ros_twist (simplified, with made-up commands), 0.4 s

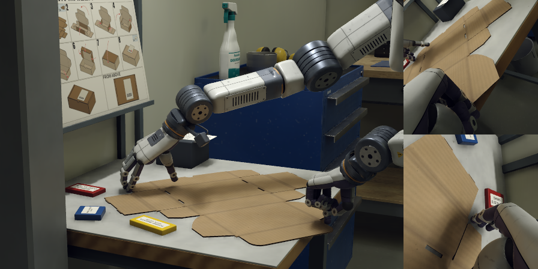R 669 61 21, 22 -34 -92, 69 72 -10, 96, tips 15 -12 123, 21 104 125, 4 106 126, -12 107 122, -28 104 102. L 227 111 11, 12 -7 -99, -86 49 -14, 0, tips 21 -44 80, 17 -48 125, 6 -43 74, -10 -41 66, -22 -39 59. Base. Camera -64 1410 477, 40 -89 -22, -91 -41 1

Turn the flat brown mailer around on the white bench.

right_twist: {linear: {x: -0.044, y: -0.087, z: -0.001}, angular: {x: 0.00, y: 0.00, z: -0.04}}
right_gripper: {position: 0.096}
right_thumb: {thumb_x: 0.000, thumb_y: 0.000, thumb_z: 0.000}
right_index: {index_x: 0.000, index_y: 0.000, index_z: 0.000}
right_middle: {middle_x: 0.000, middle_y: 0.000, middle_z: 0.000}
right_ring: {ring_x: 0.000, ring_y: 0.000, ring_z: 0.000}
right_little: {little_x: 0.000, little_y: 0.000, little_z: 0.000}
left_twist: {linear: {x: -0.013, y: 0.052, z: 0.001}, angular: {x: 0.00, y: 0.00, z: -0.05}}
left_gripper: {position: 0.000}
left_thumb: {thumb_x: 0.000, thumb_y: 0.000, thumb_z: 0.000}
left_index: {index_x: 0.000, index_y: 0.000, index_z: 0.000}
left_middle: {middle_x: 0.000, middle_y: 0.000, middle_z: 0.000}
left_ring: {ring_x: 0.000, ring_y: 0.000, ring_z: 0.000}
left_little: {little_x: 0.000, little_y: 0.000, little_z: 0.000}
cmd_vel: {linear: {x: 0.000, y: 0.000}, angular: {z: 0.000}}
